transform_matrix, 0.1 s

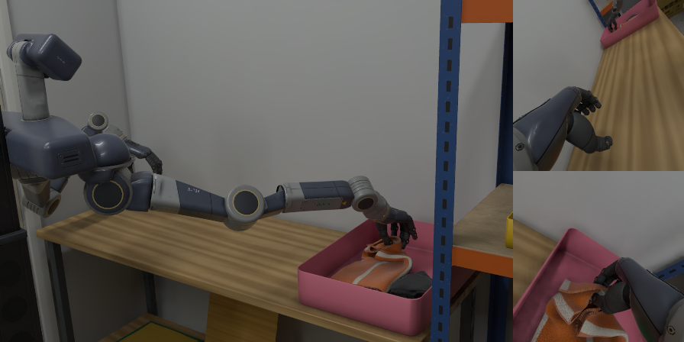R 738 -504 861, 18 -1 -98, 98 -3 18, 4, tips 13 38 123, 22 56 125, 4 58 125, -12 53 122, -28 88 110. L 493 291 958, 10 -14 -98, -61 78 -18, 58, tips 15 -10 125, 21 -84 125, 4 -84 125, -13 -84 122, -27 -86 109. Base. Camera -562 -1389 1522, 65 71 -28, 72 -69 -5
right matrix: 0.030 0.982 0.184 0.738 1.000 -0.029 -0.011 -0.504 -0.005 0.184 -0.983 0.861; gripper: 0.004; thumb: 0.013 0.038 0.123; index: 0.022 0.056 0.125; middle: 0.004 0.058 0.125; ring: -0.012 0.053 0.122; little: -0.028 0.088 0.110
left matrix: -0.788 -0.607 0.105 0.493 -0.616 0.775 -0.141 0.291 0.004 -0.175 -0.984 0.958; gripper: 0.058; thumb: 0.015 -0.010 0.125; index: 0.021 -0.084 0.125; middle: 0.004 -0.084 0.125; ring: -0.013 -0.084 0.122; little: -0.027 -0.086 0.109
base: 0.000 0.000 0.000

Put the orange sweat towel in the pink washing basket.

right matrix: 0.038 0.979 0.201 0.745 0.999 -0.036 -0.014 -0.503 -0.006 0.201 -0.980 0.848; gripper: 0.000; thumb: 0.018 0.059 0.114; index: 0.020 0.044 0.120; middle: 0.004 0.051 0.122; ring: -0.012 0.052 0.122; little: -0.028 0.089 0.110
left matrix: -0.788 -0.607 0.105 0.493 -0.615 0.775 -0.142 0.291 0.005 -0.176 -0.984 0.958; gripper: 0.059; index: 0.021 -0.083 0.125; ring: -0.013 -0.083 0.122
